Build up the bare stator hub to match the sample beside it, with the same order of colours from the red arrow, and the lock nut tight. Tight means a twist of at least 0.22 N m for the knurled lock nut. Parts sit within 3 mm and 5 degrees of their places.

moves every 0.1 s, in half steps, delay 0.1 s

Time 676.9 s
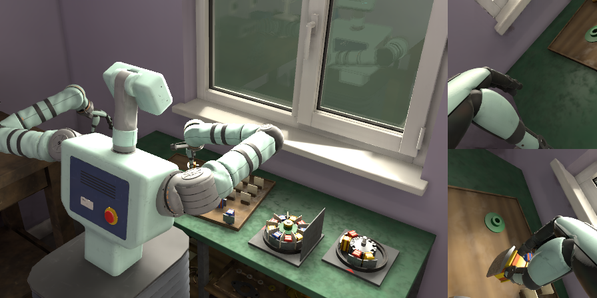C530 R479721610500600501497499600008t513524604i513553605m506537553e540659542 L386706644500600500441500419081t513510603i518411604m503410605e317680580

R578498458498540499500
R578498458498540500500
R576498458500538500500
R577498460500538498500e523482461
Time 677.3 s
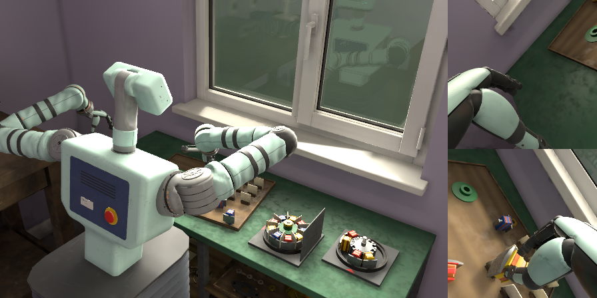C530 R496721601499600500526500597008t513524604i513553605m506537553e548656533 L386706644500600500441500419081t513510603i518411604m503410605e317680580

R577498460498538499500e523480459
R576498458498538499500e521486460
R576498458500540498500e519488460
R579498460500540500500
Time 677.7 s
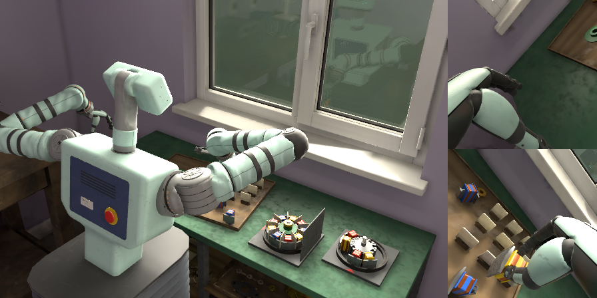C530 R512721593500600500552500585008t513524604i513553605m506537553e553653523 L386706644500600500441500419081t513510603i518411604m503410605e317680580

R579498460498538500500
R576500458498538499500
R576498458500538498500
R578498458500538498500
